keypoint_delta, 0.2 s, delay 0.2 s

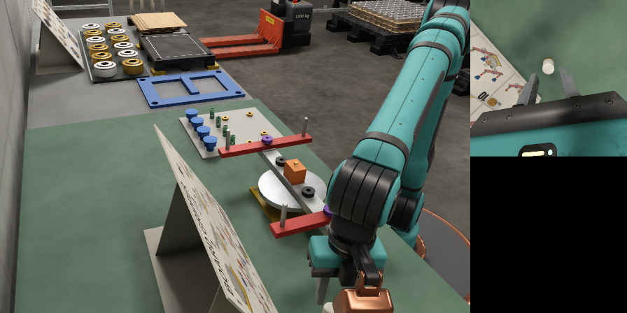R 193 568 452, 0 100 0, 100 0 4, 40. Base. Camera 632, 2 54 84, 100 -4 0

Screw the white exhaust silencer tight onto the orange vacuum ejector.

R499510501 B500500500
